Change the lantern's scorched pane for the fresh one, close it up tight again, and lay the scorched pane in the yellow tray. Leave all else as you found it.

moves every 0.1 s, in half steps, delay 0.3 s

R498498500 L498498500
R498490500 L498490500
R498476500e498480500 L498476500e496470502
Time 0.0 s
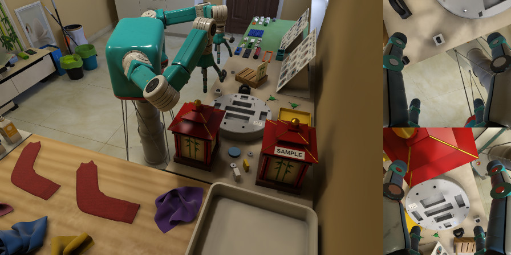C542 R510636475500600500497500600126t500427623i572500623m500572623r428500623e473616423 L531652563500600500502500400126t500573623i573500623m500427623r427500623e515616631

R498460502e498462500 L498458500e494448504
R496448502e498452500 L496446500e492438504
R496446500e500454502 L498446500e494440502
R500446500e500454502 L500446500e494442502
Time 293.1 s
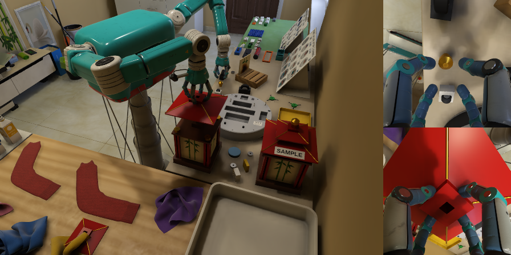C542 R503637447500600500536500593046t500471623i529500623m500530623r470500623e438595417 L541698593500600500586500550046t500530623i530500623m500470623r470500623e525593641

hold
L500498500
hold
hold
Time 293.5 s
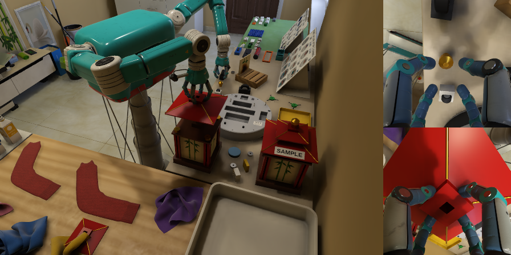C542 R503637447500600500536500593046t500471623i529500623m500530623r470500623e438595417 L541698593500600500586500551046t500530623i530500623m500470623r470500623e525593641

hold
R500498502
R500502502
R500506502
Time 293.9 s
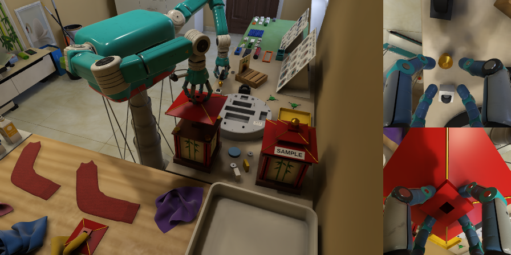C542 R503637447500600500536500593046t500471623i529500623m500530623r470500623e438595417 L541699593500600500586500550046t500530623i530500623m500470623r470500623e525593641

R498506500
R498506500
R498506502
R498506502
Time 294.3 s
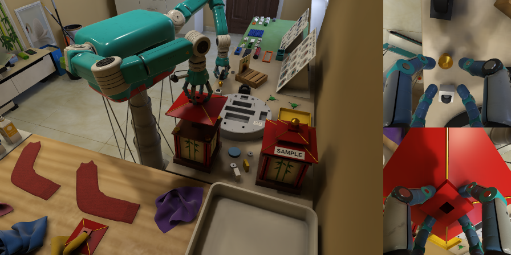C542 R503638447500600500536500593046t500471623i529500623m500530623r470500623e438595417 L541699593500600500586500550046t500530623i530500623m500470623r470500623e525593641

R498504502
R498504500
R500506500
R500506502
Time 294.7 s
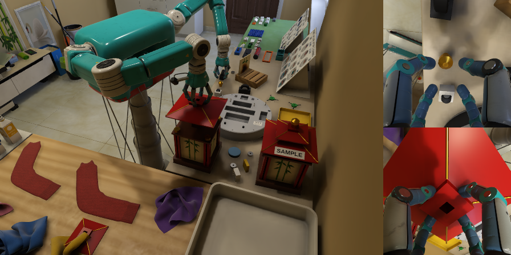C542 R503641447500600500536500593046t500471623i529500623m500530623r470500623e438597417 L541699593500600500586500550046t500530623i530500623m500470623r470500623e525593641

R498508500
R500494500
Ri469499484m499468484r532499485
Ri469499484m499467484r532499485
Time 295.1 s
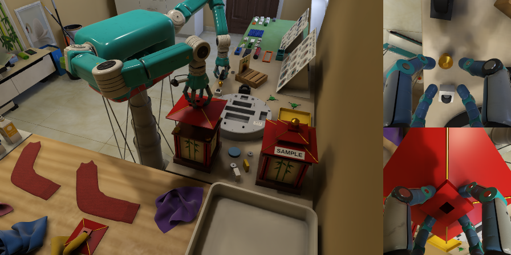C542 R503642447500600500536500593046t500471623i529500623m500530623r470500623e438598416 L541698593501600500586500550046t500530623i530500623m500470623r470500623e525593641

Ri469499484m499468484r532499485
Ri469499484m499468484r532499484
Ri469499484m499468484r532499484
R498492500i469499484m499468484r532499484
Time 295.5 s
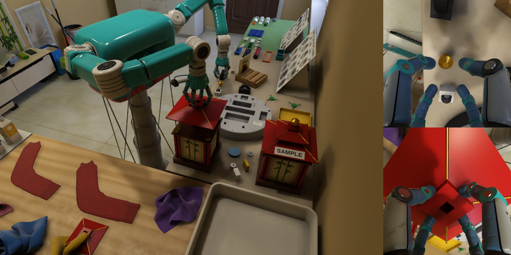C542 R503642447500600500536500593046t500471623i529500623m500530623r470500623e438598416 L541698593501600500586500550046t500530623i530500623m500470623r470500623e525593641

R498490500i469499484m499468484r532499485
R500490500i469499484m499468484r532499485
R502492502i469499484m498468484r532499484
R504496504i469499484m498468484r532499484
R502502504i469499484m498468484r532499484
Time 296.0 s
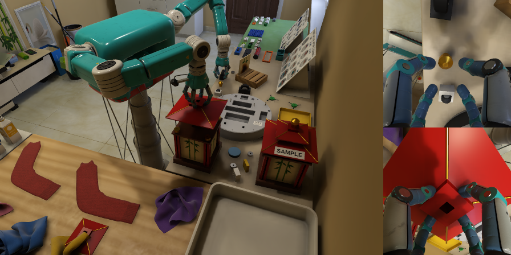C542 R503642447500600500536500593046t500471623i529500623m500530623r470500623e438597416 L541699593500600500586500550046t500530623i530500623m500470623r470500623e525593641

R498506502i469499484m498468484r532499484
R498496500i469499484m498468484r532499484
Ri469499484m498468483r532499484
Ri469499484m498468484r532499484
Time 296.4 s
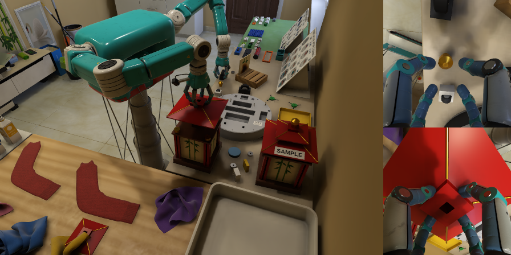C542 R503642447500600500536500593046t500471623i529500622m500530623r470500623e439597417 L541698593501600500586500550046t500530623i530500623m500470623r470500623e525593641

R498496502i469499484m498468484r532499484
Ri469499484m498468484r532499484
Ri469499484m498468484r532499484
Ri469499484m498468484r532499484
R498494502i469499484m498468484r532499484
R498490502i469499484m498468484r532499484
R494490500i469499484m498468484r532499484
R490492495i469499484m498468484r532499484
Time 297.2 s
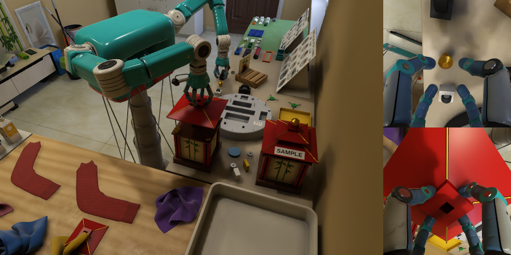C542 R503642447500600500536500593046t500471623i529500622m500530623r470500623e439597417 L541699593500600500586500550046t500530623i530500623m500470623r470500623e525593641

R490496495i469499484m498468484r532499484
R494500500i469499484m498468484r532499484
R498504502i469499484m498468484r532499484
R500506502i469499484m498468484r532499484
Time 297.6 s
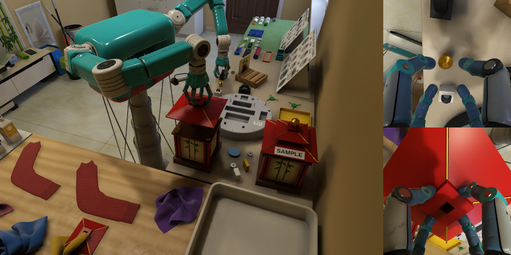C542 R503641447500600500536500593046t500471623i529500622m500530623r470500623e438597416 L541699593500600500586500550046t500530623i530500623m500470623r470500623e525593641

R498496500i469499484m498468484r532499484
Ri469499484m498468484r532499485
Ri469499484m498468484r532498484 L500498500
R500496502i469499484m498468484r532498484
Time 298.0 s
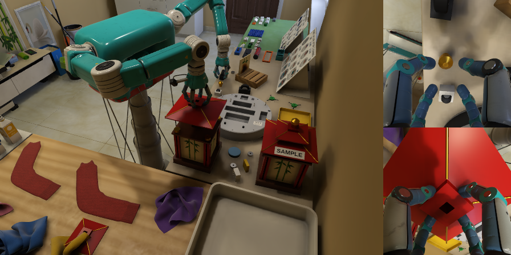C542 R502642446500600500536500593046t500471623i529500622m500530623r470500623e438598416 L541698593501600500586500550046t500530623i530500623m500470623r470500623e525593641

Ri469498484m498468484r532498484
Ri469498484m498468484r532498484
Ri469498484m498468484r532498484
R500494502i469498484m498468484r532498484
R500490502i469498484m498468484r532498484
R500490504i469498484m497468484r532498484
R500494506i469498484m497468484r532498484
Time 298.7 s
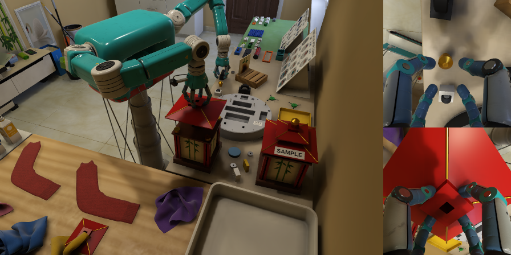C542 R502642446500600500536500593046t500471623i529500622m500530623r470500623e438598416 L541699593501600500586500550046t500530623i530500623m500470623r470500623e525593641

R500498506i469498484m497468484r532498484
R500502504i469498484m497468484r532498484
R500506502i469498484m497468484r532498484
R498506500i469498484m497468484r532498484
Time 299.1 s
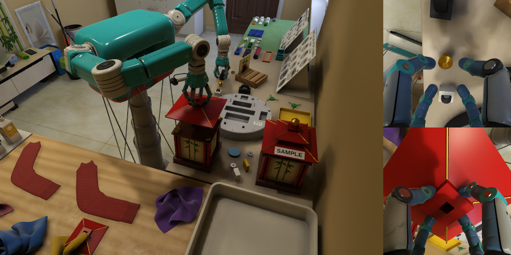C542 R502641447500600500536500593046t500471623i529500622m500530623r470500623e438597416 L541699593500600500586500550046t500530623i530500623m500470623r470500623e525593641

R498506500i469498484m497468484r532498485
R498504502i469498484m497468484r532498485
R498500502i469498484m497468484r532498484
R498498502i469498484m497468484r532498484
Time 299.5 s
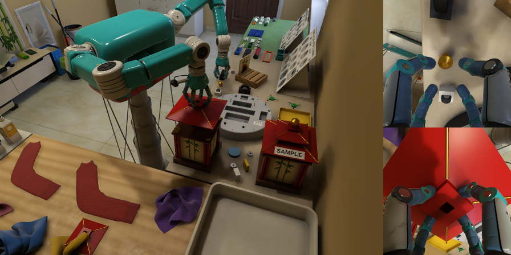C542 R502643447500600500536500593046t500471623i529500622m500530623r470500623e438598416 L541699593500600500586500550046t500530623i530500623m500470623r470500623e525593641

Ri469498484m497468484r532498484
Ri469498484m497468484r532498484
Ri469498484m497468484r532498485
Ri469498484m497468484r532498485
R498500502i469498484m497468484r532498485
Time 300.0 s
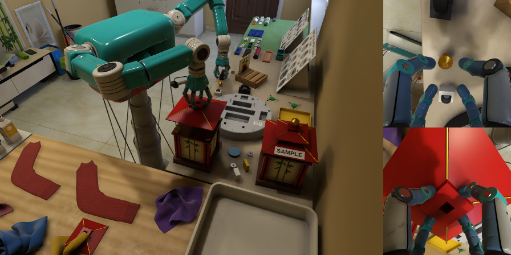C542 R502644447500600500536500593046t500471623i529500622m500530623r470500623e438599416 L541699593500600500586500550046t500530623i530500623m500470623r470500623e525593641

R498510502i469498484m497468484r532498485
R498526502i469498484m497468484r532498485
R498542502i470498484m497468484r532498485
R498548502i470498484m497468484r532498485
R498540502i470498484m497468484r532498484
R498528502i470498484m497468484r532498484
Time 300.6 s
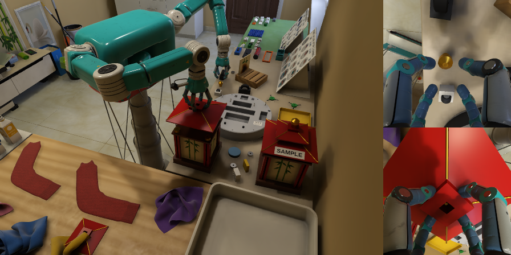C542 R502648447500600500536500593046t500471623i529500622m500530623r470500623e438601416 L541699593500600500586500550046t500530623i530500623m500470623r470500623e525593641

R498516502i470498484m497468484r532498484
R500506502i470498484m497468484r532498485
Ri470498484m497468484r532498484
Ri470498484m497468484r532498484
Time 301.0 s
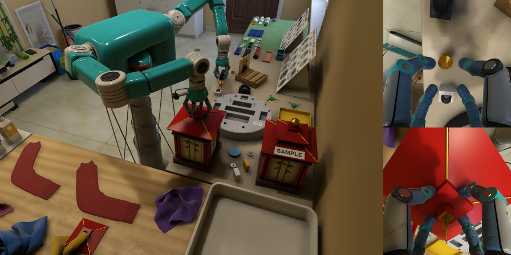C542 R502657447500600500536500593046t500471623i529500622m500530623r470500623e438606415 L541699593500600500586500550046t500530623i530500623m500470623r470500623e525593641

Ri470498484m497468484r532498484
Ri470498484m497468484r532498484
R500496500i470498484m497468484r532498484
Ri470498484m497468484r532498484
Ri470498484m497468484r532498484
Ri470498484m497468484r532498484
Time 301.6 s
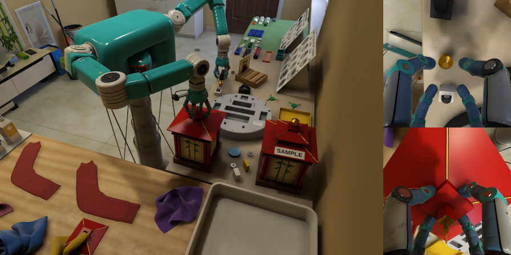C542 R502658447500600500536500593046t500471623i529500622m500530623r470500623e438607415 L541699593501600500586500550046t500530623i530500623m500470623r470500623e525593641

Ri470498485m497468485r532498485
Ri470498485m497468485r532498485
Ri470498485m497468485r532498485
Ri470498485m497468485r532498485
R498498502t500518493i476498490m498475490r525498490 L498498500
R498500502500498500500t500506498i491499498m499491498r509499498 L498508502
R498502502500496500500t500499500i501500500m500501500r499500500 L498522502
R498502502500496500500t500498500i502500500m500502500r498500500 L500538500
R498498502t500497500i503500500m500503500r497500500 L500548500
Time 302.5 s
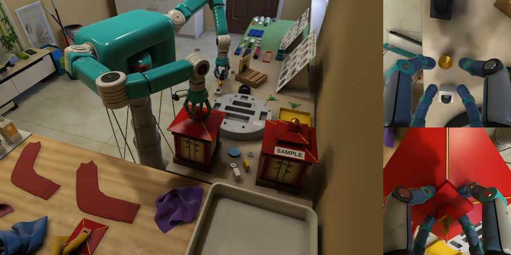C542 R503658447500600500536500593046t500471623i529500622m500530623r470500623e438607415 L541699593501600500586500550046t500530623i530500623m500470623r470500623e525593641

R498482502t500497500i504500500m500504500r497500500 L498542502
R500462502t500493500i507500500m500508500r494500500 L498528502
R498432500t500495500m500506500r495500500 L498512502
R494412498 L498502500
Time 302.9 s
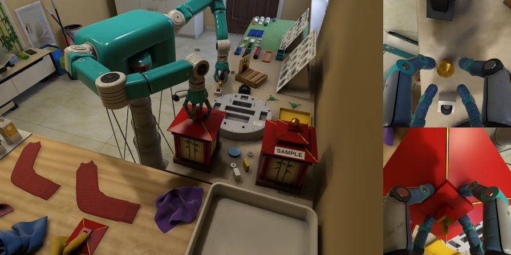C542 R502658447500600500534500594051t500467623i531500623m500532623r467500623e438607415 L541707593500600500586500550046t500530623i530500623m500470623r470500623e529599639

R483420485
R466446466
R441492443
R422530424e415516443
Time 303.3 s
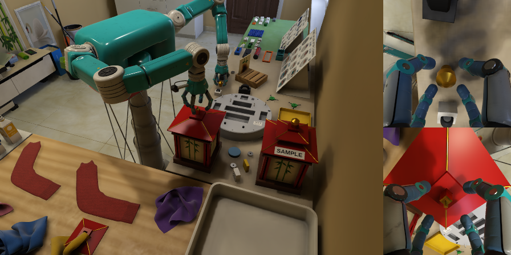C542 R502646447500600500533500594063t500462623i537500623m500538623r462500623e438601416 L541711593500600500586500550046t500530623i530500623m500470623r470500623e531602638

R414548415e403522445
R414552415e398524453
R416552419
R414552417
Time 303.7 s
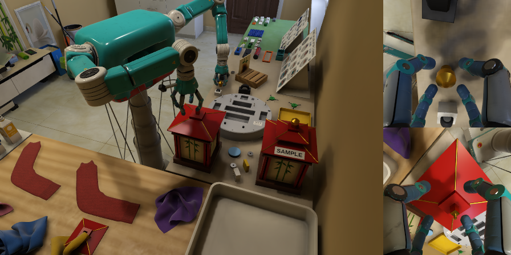C542 R491643436500600500533500594064t500462623i538500623m500538623r461500623e425600407 L541711593500600500586500550046t500530623i530500623m500470623r470500623e531602638

R414550415
R414550415
R414550417
R414550417
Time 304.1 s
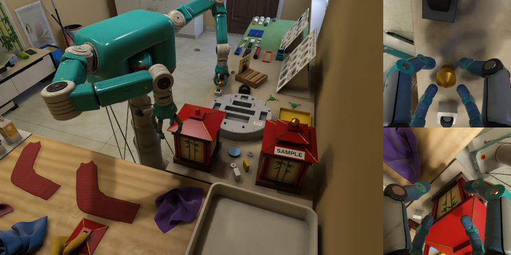C542 R472655417501600500534500594064t500462623i538500623m500538623r461500623e402605399 L541711593500600500586500550046t500530623i530500623m500470623r470500623e531602638

R414550417e417496508
R414550415
R416550417
R414552415
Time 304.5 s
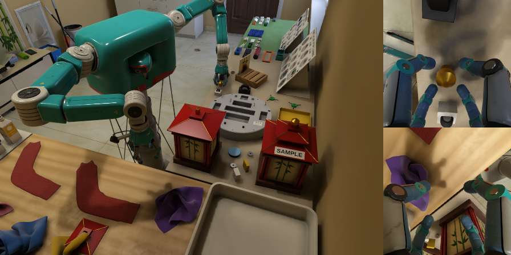C542 R453667399501600500534500594064t500462623i538500623m500538623r461500623e381608397 L541711593500600500586500550046t500530623i530500623m500470623r470500623e531602638

R412552415
R414550417
R414550417
R414552417
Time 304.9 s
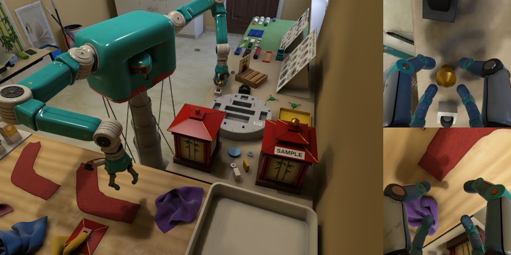C542 R434679381501600500534500594064t500462623i538500623m500538623r461500623e367608400 L541711593501600500586500550046t500530623i530500623m500470623r470500623e530602638

R418550422e492516502
R428544430e502518500
R445530447
R466518468500498502500
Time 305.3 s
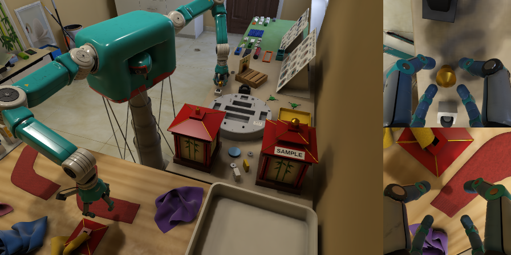C542 R416690363501600500534499594064t500462623i538500623m500538623r461500623e361611402 L541711593500600500586500550046t500530623i530500623m500470623r470500623e530602638

R485506487
R496500498
hold
hold
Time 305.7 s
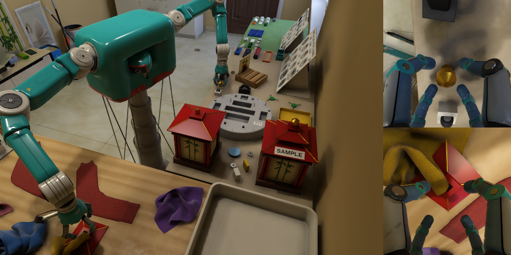C542 R403698351500600500533500594064t500462623i538500623m500538623r461500623e361615401 L541711593500600500586500550046t500530623i530500623m500470623r470500623e531602638

R500508502t500505500i495500500m500495500r505500500
R500520502500498500500
R498538502500496500500t500505500m500495500r505500500
R498546502t500504499i495500499m500494499r506500499
R500542504t500511497i484500496m500484495r516500495
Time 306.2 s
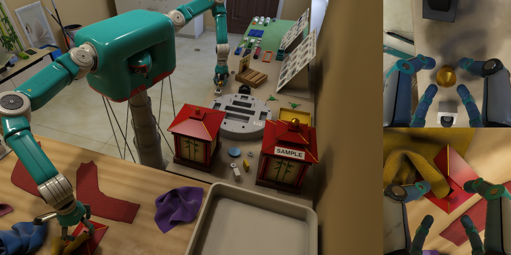C542 R403699351500600500533500594062t500462623i538500623m500538623r462500623e362615401 L541711593500600500586500550046t500530623i530500623m500470623r470500623e531602638

R500528502t500501500i499500500m500499500r501500500
R500512500t500498501i503500501m500503501
hold
hold
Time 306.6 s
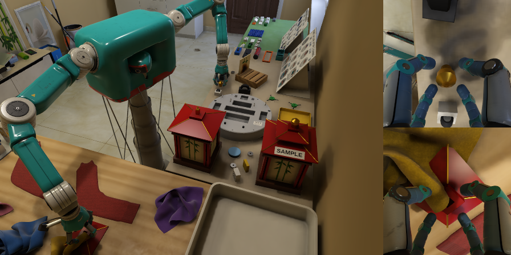C542 R403709351500600500531500595047t500470622i530500622m500530622r470500622e364621401 L541711593500600500586500550046t500530623i530500623m500470623r470500623e531602638

hold
Rt500504500i496500500m500496500r504500500
Rt500505500m500495500r505500500
Rt500505500r505500500
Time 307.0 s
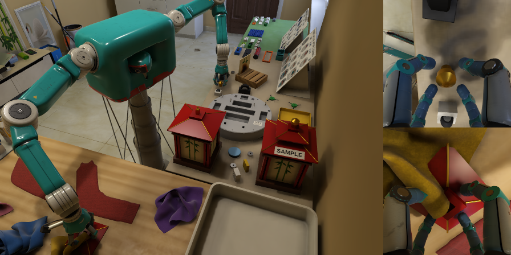C542 R403711351500600500531500595051t500468623i532500623m500532623r468500623e364622401 L541711593500600500586500550046t500530623i530500623m500470623r470500623e531602638

Rt500505500i496500500m500495500r505500500
Rt500505500i496500500m500495500r505500500
Rt500505500i496500500m500495500r505500500
Rt500505500i496500500m500495500r505500500
Rt500500499i496500500m500495500r505500500
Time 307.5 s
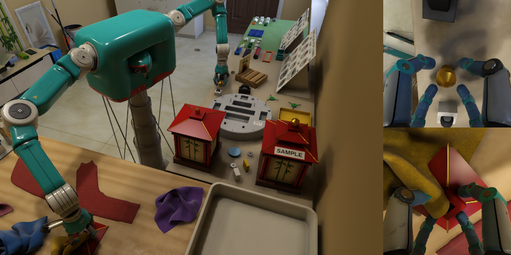C542 R403711351500600500531500595040t500474623i528500623m500527623r473500623e364622401 L541711593500600500586500550046t500530623i530500623m500470623r470500623e531602638

Rt500499500i496500500m500499500r505500500
Rt500506498i494500498m500492497r507500497
Rt500514494i483500492m500481491r518500491
Rt500521490i473500485m500472484r527500484
R498498502t500521489i472500484m500471483r528500483
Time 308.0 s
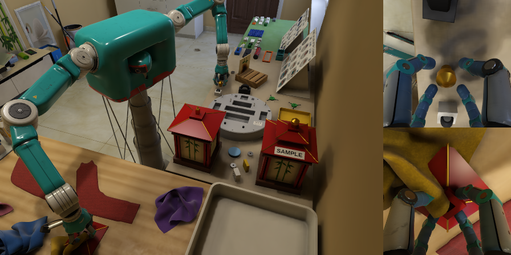C542 R403710351500600500531500595035t500476623i524500624m500524624r477500624e364622401 L541711593500600500586500550046t500530623i530500623m500470623r470500623e531602638

R498496502r527500484
R500482500m500472484
R504464504
R525446523
R546434544
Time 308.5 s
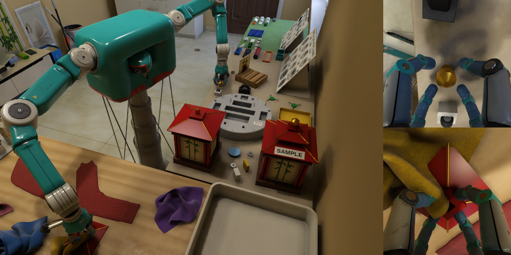C542 R403710351500600500531500595030t500479623i523500622m500522623r479500622e364622401 L541711593500600500586500550046t500530623i530500623m500470623r470500623e531602638

R565432564
R574436572500502500500
R580438576e512470497 Le500500500
R580438576
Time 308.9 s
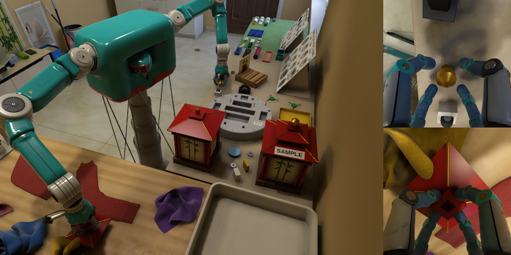C542 R408701356500600500531500595030t500479623i523500622m500522623r479500622e362616401 L541711593501600500586500550046t500530623i530500623m500470623r470500623e531602638

R580436578
R578438578500502498500
R578438578
R580436576
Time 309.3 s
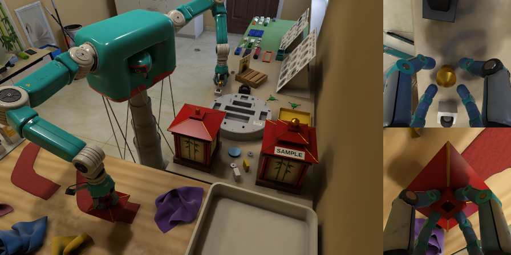C542 R425688372500600500532500595030t500479623i523500622m500522623r479500622e364610401 L541711593501600500586500550046t500530623i530500623m500470623r470500623e531602638

R580438576
R578438576502502500500e569490492
R578438578
R578438578500502500500
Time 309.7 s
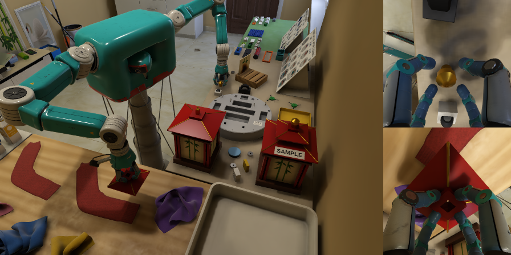C542 R443675389500600499533500594030t500479623i523500622m500522623r479500622e372608399 L541711593501600500586500550046t500530623i530500623m500470623r470500623e531602638

R578438578
R578438578
R576438576500502500500
R578438578
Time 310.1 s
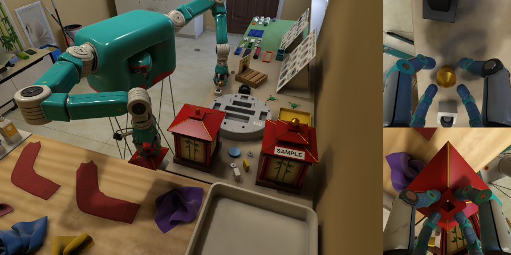C542 R460662405500600500534500594030t500479623i523500622m500522623r479500622e388607397 L541711593500600500586500550046t500530623i530500623m500470623r470500623e531602638

R578438578i474501485r527501485e594472531
R578438576e592468539
R578438578500502498500i474501485r527501485e596468549
R576444576i474501486r527501485e587468555
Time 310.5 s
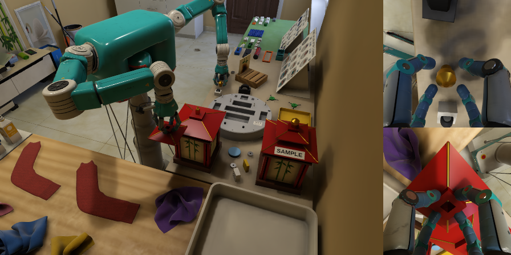C542 R477649422500600500535500594030t500479623i523500622m500522623r479500622e409603400 L541711593501600500586500550046t500530623i530500623m500470623r470500623e531602638

R570464572500502500500i474501486r527501485
R559490561i474501486r527501485
R534514536i474501486r527501485
R511524513t500521489i474501486r527501485
